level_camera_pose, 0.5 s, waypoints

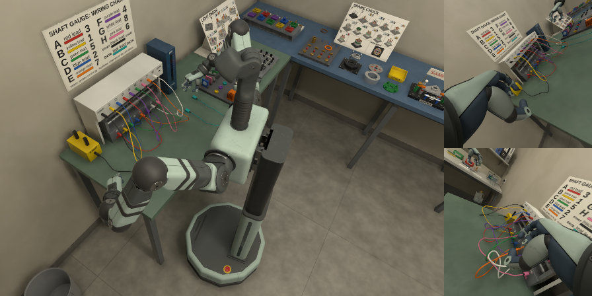R -83 1010 1144, -20 91 -37, -88 -33 -33, 16, tips 14 20 90, 14 59 91, 6 37 62, -8 34 55. L -292 1005 575, 10 91 40, 41 33 -85, 13, tips 14 -21 90, 14 -58 91, 5 -36 63, -8 -34 56. Base. Camera 2106, 7 79 62, 100 -8 0
R479753536480591463412467467016t500500500i500500500m500500500r500500500 L427751394510591540541533415013t500500500i500500500m500500500r500500500 B500500500

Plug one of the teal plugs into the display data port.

R485770554469591471406474522017t500499500i500501500 Lt500501500r500500499
